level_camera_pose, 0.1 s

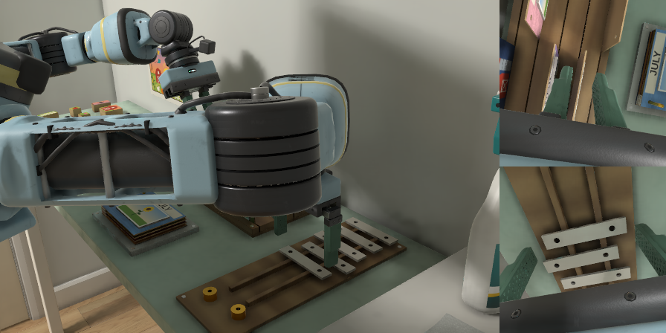R 65 444 727, 0 100 0, -58 0 82, 110. L -107 350 1049, 30 87 -39, -82 2 -58, 24. Base. Camera 1278, -2 39 92, 100 5 0
R516611432500600500442500582110 L473588512530587461418502442024 B500500500

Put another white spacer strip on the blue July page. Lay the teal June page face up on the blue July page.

R516612432500600500442500581110 L473590512
